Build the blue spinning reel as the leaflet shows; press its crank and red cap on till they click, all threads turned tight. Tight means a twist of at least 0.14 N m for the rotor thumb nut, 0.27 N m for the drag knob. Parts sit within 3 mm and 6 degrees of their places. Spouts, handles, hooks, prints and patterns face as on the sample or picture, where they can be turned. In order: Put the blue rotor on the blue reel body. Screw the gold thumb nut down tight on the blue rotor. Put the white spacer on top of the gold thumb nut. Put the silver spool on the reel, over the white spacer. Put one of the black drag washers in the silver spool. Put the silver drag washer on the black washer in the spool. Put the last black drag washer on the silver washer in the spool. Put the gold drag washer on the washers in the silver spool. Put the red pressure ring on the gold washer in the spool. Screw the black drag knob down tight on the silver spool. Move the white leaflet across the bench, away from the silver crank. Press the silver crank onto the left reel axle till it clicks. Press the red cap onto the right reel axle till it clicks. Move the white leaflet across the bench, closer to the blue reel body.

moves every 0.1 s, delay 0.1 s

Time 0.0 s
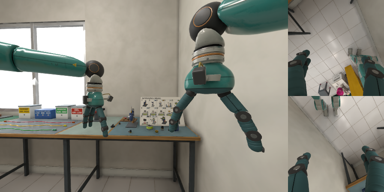C502 R534524302501600500421501562126t500425646i512574647m488574647e577477242 L450537345499600500579500438126t500575645i512426647m488426647e386475307 E538502

hold
B501501501
B503503503
B507506507
B511509511
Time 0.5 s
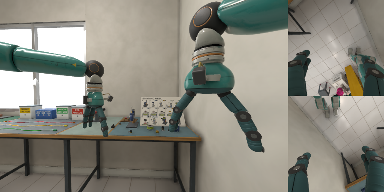C502 R534524302501600500421501562126t500425646i512574647m488574647e577477242 L450537345499600500579501438126t500575645i512426647m488426647e387475307 E538502

B514512514
B517515517
B520518520
B522521523
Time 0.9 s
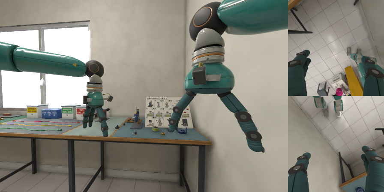C502 R534524302501600500421501562126t500425646i512574647m488574647e577477240 L450537345499600500579500438126t500575645i512426647m488426647e387475306 E538502

B525523526
B528526530
B531528532
B533530534
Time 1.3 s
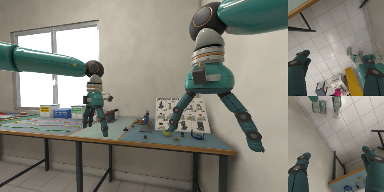C502 R534524302501600500421501562126t500425646i512574647m488574647e577477239 L450537345499600500579500438126t500575645i512426647m488426647e388474306 E538502

B535533536
B536535539
B538536540
B539537541
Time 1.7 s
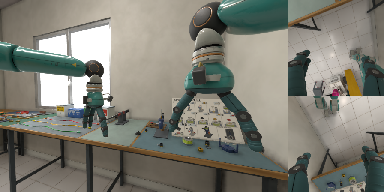C502 R534524302501600499421501562126t500425646i512574647m488574647e577477237 L450537345499600500579500438126t500575645i512426647m488426647e388474306 E538502

B541538543
B542539544
B542540544
B543541545
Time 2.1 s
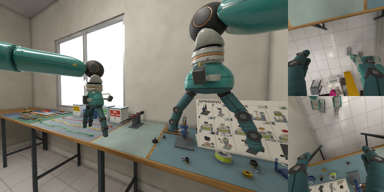C502 R534524302501600499421501562126t500425646i512574647m488574647e577477237 L450537345499600500579500438126t500575645i512426647m488426647e388474305 E538502

B543540545
B542540545
B542540545
B542540544
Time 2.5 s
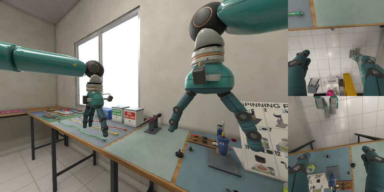C502 R534524302500600499421501562126t500425646i512574647m488574647e577477237 L450537345499600500579500438126t500575645i512426647m488426647e388474305 E538502

B541539543
B540538542
B539536541
B537535539
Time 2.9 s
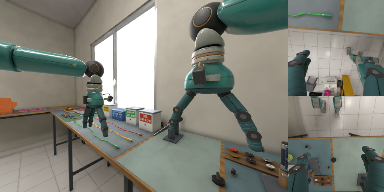C502 R534524302501600499421501562126t500425646i512574647m488574647e577477237 L450537345499600500579500438126t500575645i512426647m488426647e388474305 E538502

B535533537
B534531535
B532529533
B529527530
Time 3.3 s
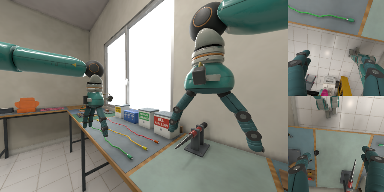C502 R534524302501600499421501562126t500425646i512574647m488574647e577477238 L450537345499600500579500438126t500575645i512426647m488426647e388474306 E538502

B526524527
B523521525
B521519522
B518517518
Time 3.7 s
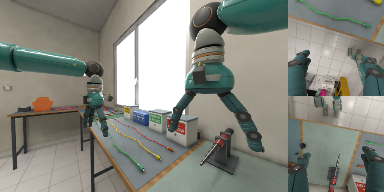C502 R534524302501600499421501562126t500425646i512574647m488574647e577477239 L450537345499600500579500438126t500575645i512426647m488426647e387474306 E538502

B515514515
B512510512
B509507509
B505504505
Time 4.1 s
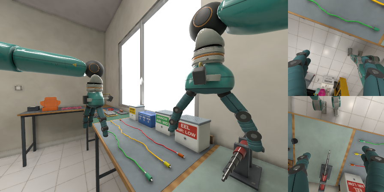C502 R534524302501600499421501562126t500425646i512574647m488574647e577477241 L450537345499600499579500438126t500575645i512426647m488426647e387474306 E538502

hold
hold
hold
hold
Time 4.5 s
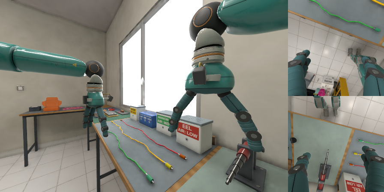C502 R534524302501600499421501562126t500425646i512574647m488574647e577477242 L450537345499600500579500438126t500575645i512426647m488426647e386475307 E538502

hold
E498501
E484505
E459512
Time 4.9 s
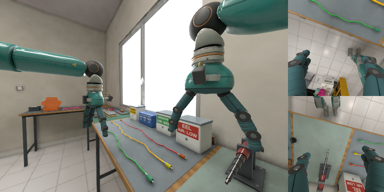C502 R534524302501600499421501561126t500425646i512574647m488574647e577477242 L449537345499600500579500439126t500575645i512426647m488426647e386474306 E538502

E427520
E397529
E371537
E354542
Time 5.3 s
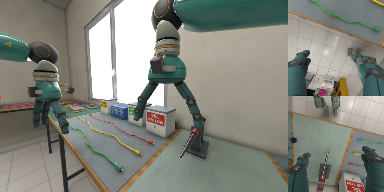C508 R508521309501600500405501532126t500425646i512574647m488574647e567475266 L413535322499600499595500468126t500575645i512426647m488426647e366472265 E519507

E345544
E346544
E356541
E374536
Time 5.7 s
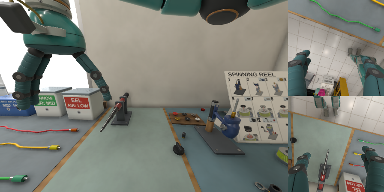C519 R454517295501600500406501466126t500425646i512574647m488574647e527470299 L372530247500600499594500534126t500575645i512426647m488426647e371467173 E480518

E400529
E432519
hold
hold
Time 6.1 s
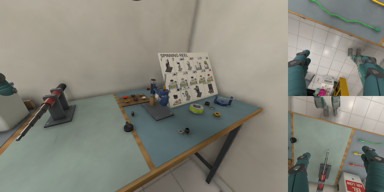C526 R430514271501600500428501431126t500425646i512574647m488574647e495467304 L375527193500600499572500569126t500575645i512426647m488426647e404465125 E456525

hold
hold
hold
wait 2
R505494503500501500500t500507500i500493500m500493500 L501490500
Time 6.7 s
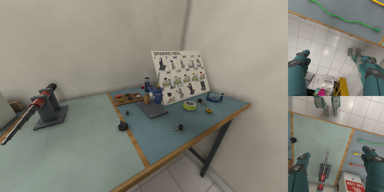C526 R428514268501600500430501428126t500425646i512574647m488574647e492467304 L376527189500600499570500572126t500575645i512426647m488426647e407464122 E454526

R511489507500502500500t500512500i500488500m500488500 L504480501
R524494514500504500500t500511500i500489500m500489500e520489522 L514470503500499500500
R536504522500506500500t500509499i500490499m500490499e531493531 L525465505500498500500
R543507526500506500500t500507500i500496500m500496500e538502534 L531462506500497500500
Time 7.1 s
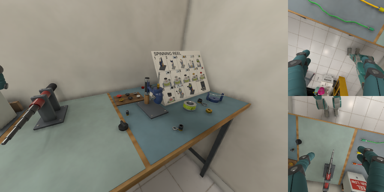C526 R436511273500600501427501432108t500437646i512562647m488562647e497464309 L380517190500600499569500573126t500575645i512426647m488426647e408460121 E454526

R545508527499507500500i500496500m500496500e541506532 L532461507500497500500
R545509528500508500500t500503502i500494501m500494501 L532462507500497499500
R544508528500507499500t500497500i500498500m500498500 L532462506500497499500
R545508528500507499500t500502500i500497500m500497500 L532462506500498500500
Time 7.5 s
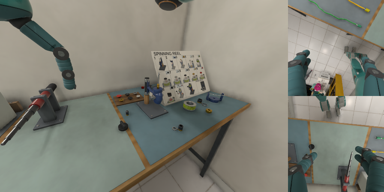C526 R456515285500600501420500440096t500442647i512555647m488555647e515466324 L394500193500600500565500576126t500575645i512426647m488426647e410453121 E454526

R545508527500507500500t500518500i500486500m500486500 L530465506500498500500
R545508527500507500500t500504500i500498500m500498500 L523473505500498499500
R545508528500508499500t500497499i500505500m500505500 L516481503e494499509
R545508528500508499500i500509499m500509499 L508490501e498497504
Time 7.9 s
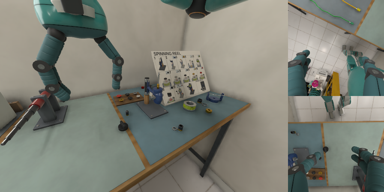C526 R476518297499600500414500449082t500450647i512549647m488549647e538468332 L406486195500600500563500578126t500575645i512426647m488426647e407453125 E454526

R545508527499507499500t500495499 L502497500500499500500
R545508527500507500500
R545509528500507500500
R545508528500507500500
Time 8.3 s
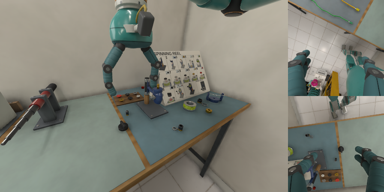C526 R496522309500600500408500460096t500443646i512556646m488556646e564467334 L407484196500600500562500578126t500575645i512426647m488426647e407452125 E454526

R545508527500507499500
R544507527500508499500
R544508527500508500500
R545508528500507500500
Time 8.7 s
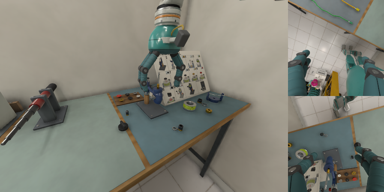C526 R516526322500600500404500471096t500443646i512556646m488556646e588461327 L407484196500600500562500578126t500575645i512426647m488426647e407452125 E454526

R545508528500507500500
R545508528500507500500
R545508528500507500500
R545507528501508500500
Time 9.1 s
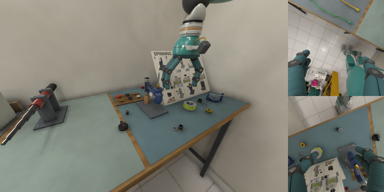C526 R537529334499600499402499481096t500443646i512556646m488556646e604449315 L407484196500600500562500578126t500575645i512426647m488426647e407452125 E454526

R545508527501508500500
R544508527500507500500
R544508528500507500500
R545508528500507500500
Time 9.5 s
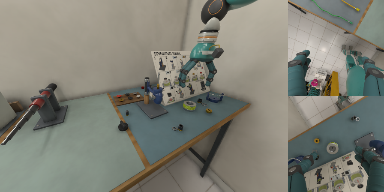C526 R557533346499600500400499493096t500443646i512556646m488556646e610440306 L407484196500600500562500578126t500575645i512426647m488426647e407452126 E454526

R545508527500507500500
R545508527500508500500
R545508528500508499500
R544508528501507499500
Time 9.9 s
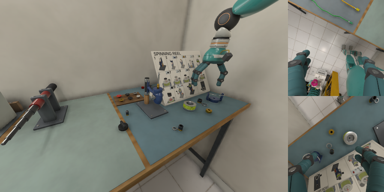C526 R577536358499600499400499504096t500443646i512556646m488556646e611438304 L407484196500600500562500578126t500575645i512426647m488426647e407452126 E454526

R545508527501507500500
R544508527500507500500
R539509524500506500500
R526514516500504500500
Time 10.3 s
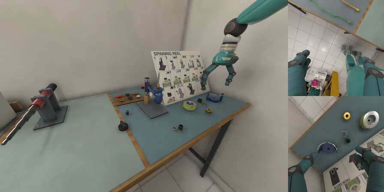C526 R597540370499600499401499515096t500443646i512556646m488556646e610442307 L407484196500600500562500578126t500575645i512426647m488426647e407452126 E454526

R512516507501502499500
R503511502501501499500
R500504500
R500501500
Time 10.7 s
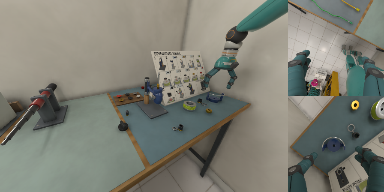C526 R602545373499600500402499518096t500443646i512556646m488556646e609447310 L407484196500600500562500578126t500575645i512426647m488426647e407452125 E454526

hold
hold
hold
R502506500
R505513500
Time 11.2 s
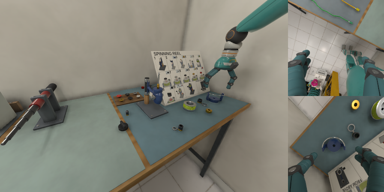C526 R602545373499600500402499518096t500443646i512556646m488556646e609447310 L407484196500600500562500578126t500575645i512426647m488426647e407452126 E454526

R505517500
R504517500500500501500
R502515500
R501513500
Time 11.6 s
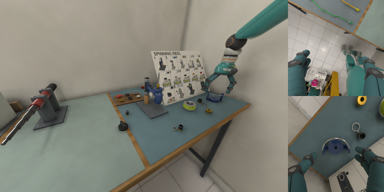C526 R604553373498600500402498518096t500443646i512556646m488556646e609450312 L407484196500600500562500578126t500575645i512426647m488426647e407452125 E454526

R501512500
R500511500
R500506500
hold
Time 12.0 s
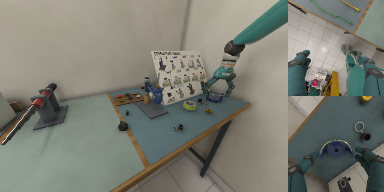C526 R604558373498600500402498518096t500443646i512556646m488556646e608453313 L407484196500600500562500578126t500575645i512426647m488426647e407452125 E454526

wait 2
Rt500505500i500495500m500495500
Rt500513500i500487500m500487500
hold
Rt500503500i500498500m500498500
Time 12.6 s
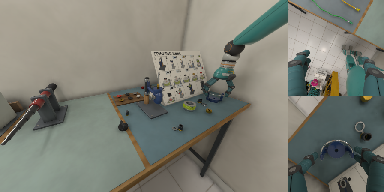C526 R604558373498600500402498518086t500448646i512552646m488552646e608454313 L407484196500600500562500578126t500575645i512426647m488426647e407452125 E454526

Rt500506500i500496501m500496501
Rt500513499i500491500m500491500
Rt500514499i500489500m500489500
Rt500516498i500486499m500487499
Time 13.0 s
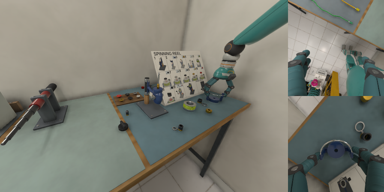C526 R604557373498600500402498518075t500454646i512547647m488546647e608454313 L407484196500600500562500578126t500575645i512426647m488426647e407452126 E454526

Rt500517498i500485499m500485499
Rt500518498i500485499
hold
R500499500
R499492499500499500500
R495484499500497500500
R484477495500490500500
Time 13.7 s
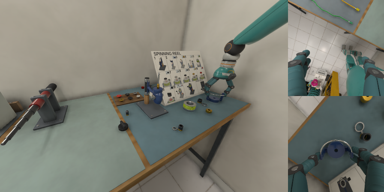C526 R604556373498600500401498517073t500455646i512546647m488545647e608453313 L407484196500600500562500578126t500575645i512426647m488426647e407452125 E454526

R472474490500482500500
R463471489500476500500
R460471488500474499500
R459471488500473500500
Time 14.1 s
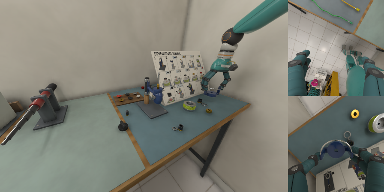C526 R593545370498600500400498492073t500455646i512546647m488545647e609446309 L407484196500600500562500578126t500575645i512426647m488426647e407452126 E454526

R459471487500473500500
R459471487500473500500
R459471487499474500500
R459471487499474500500
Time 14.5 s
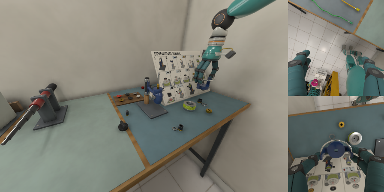C526 R574532364499600500412499452073t500455646i512546647m488545647e610441307 L407484196500600500562500578126t500575645i512426647m488426647e407452126 E454526

R459472488500473500500
R458472488500473500500
R458471487499474500500
R459471487499474500500
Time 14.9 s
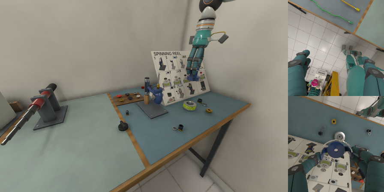C526 R556520359500600499438499421073t500455646i512546647m488545647e608443309 L407484196500600500562500578126t500575645i512426647m488426647e407452126 E454526

R459472487500473501500
R459472488500473501500
R459471488500474500500e476513522
R459472488500474500500e470509522
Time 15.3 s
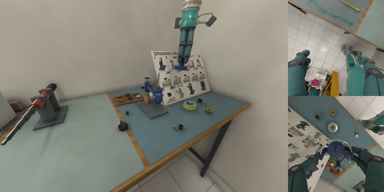C526 R537507353500600499475499403073t500455646i512546647m488545647e602449316 L407484196500600500562500578126t500575645i512426647m488426647e407452126 E454526

R459473487500474500500
R458480484500476500500
R458491481500481500500
R463507479500489500500
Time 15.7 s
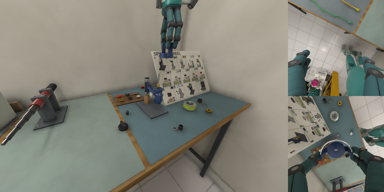C526 R519496347501600499514498401073t500455646i512546647m488545647e588453326 L407484196500600500562500578126t500575645i512426647m488426647e407452126 E454526

R471520479
R483522486
R494518495
R499511499
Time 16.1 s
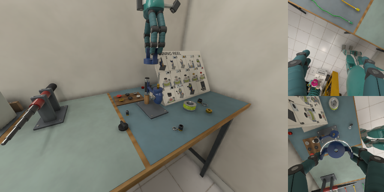C526 R506502339501600499524499403073t500455646i512546647m488545647e578458330 L407484196500600500562500578126t500575645i512426647m488426647e407452126 E454526

R500504500499500500500
hold
hold
R500500500
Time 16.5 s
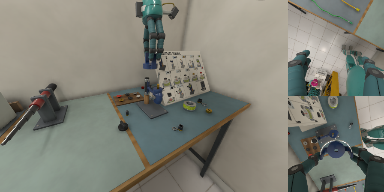C526 R506505339501600498524498403073t500455646i512546647m488545647e578459331 L407484196500600500562500578126t500575645i512426647m488426647e407452125 E454526

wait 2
R507503503
R515506507
R519507510
R519507510
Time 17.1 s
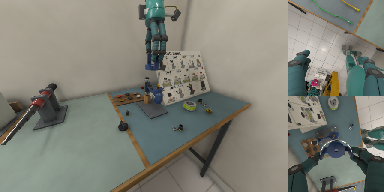C526 R509506341501600498524498403073t500455646i512546647m488545647e581459330 L407484196500600500562500578126t500575645i512426647m488426647e407452126 E454526

R513506507
R507506503
R502509501
R501514501
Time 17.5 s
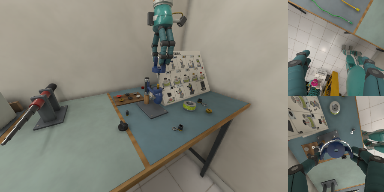C526 R515509344501600498524498403073t500455646i512546647m488545647e586458328 L407484196500600500562500578126t500575645i512426647m488426647e407452125 E454526

R500519500
R500522500e501503500
R500519500499500500500
R500513500
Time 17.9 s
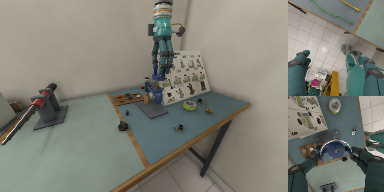C526 R515518344501600498524498403073t500455646i512546647m488545647e587460328 L407484196500600500562500578126t500575645i512426647m488426647e407452125 E454526

R500507500
hold
hold
R500505500
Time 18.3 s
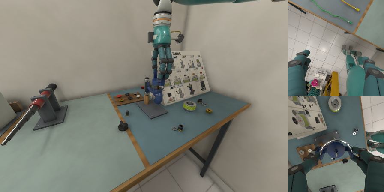C526 R515521344501600497524497403073t500455646i512546647m488545647e587461328 L407484196500600500562500578126t500575645i512426647m488426647e407452125 E454526

R500511500
R500514500
R500513500
R500511500
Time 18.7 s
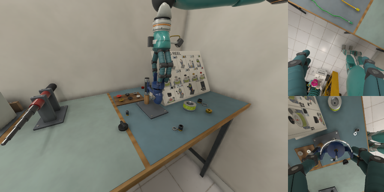C526 R515525344501600497524497403073t500455646i512546647m488545647e587462328 L407484196500600500562500578126t500575645i512426647m488426647e407452126 E454526

R500508500
hold
hold
hold
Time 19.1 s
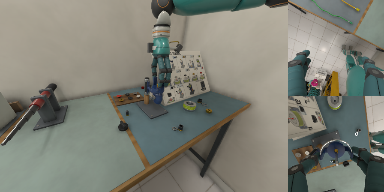C526 R515529344501600497524497403073t500455646i512546647m488545647e587464328 L407484196500600500562500578126t500575645i512426647m488426647e407452125 E454526

R500500500t500509500i500492500m500493500
Rt500499500i500500501m500500501
Rt500499500i500502500m500502500
Rt500498500i500503500m500502500
Rt500497500i500504500m500503500
Rt500492500i500508500m500508500
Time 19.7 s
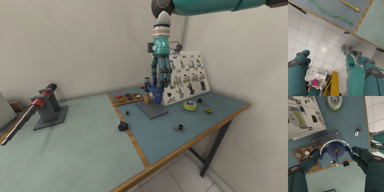C526 R515529344501600497524497403078t500452646i512548647m488547647e587464328 L407484196500600500562500578126t500575645i512426647m488426647e407452126 E454526

Rt500491500m500509500
Rm500507499
hold
hold
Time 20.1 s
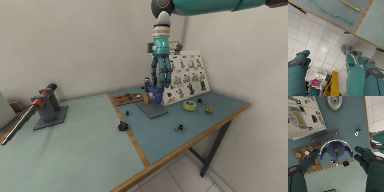C526 R515529344501600497524497403095t500444646i512555647m488555647e587464328 L407484196500600500562500578126t500575645i512426647m488426647e407452126 E454526

hold
hold
R500495500
R500487500
R500478500
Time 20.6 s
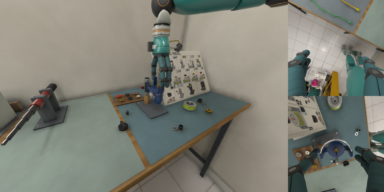C526 R515527344501600497524497403096t500443646i512556647m488556646e587463328 L407484196500600500562500578126t500575645i512426647m488426647e407452126 E454526

R500473500
R500474500
R501478500
R500484500
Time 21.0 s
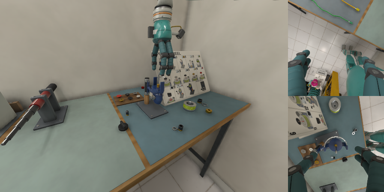C526 R515516344501600497524497403096t500443646i512556647m488556646e587460328 L407484196500600500562500578126t500575645i512426647m488426647e407452126 E454526

R500493500
hold
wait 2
Rt500508500i500493500m500492500
Ri500488501m500488501
